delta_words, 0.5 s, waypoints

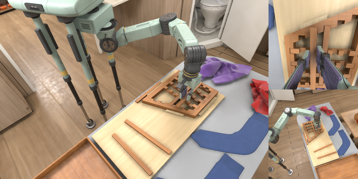R 197 663 543, 0 100 0, -71 0 70, 17. Camera 735, -6 74 67, 100 9 0

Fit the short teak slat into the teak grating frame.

R right 6 down 8 away 6 cw 2 close 17
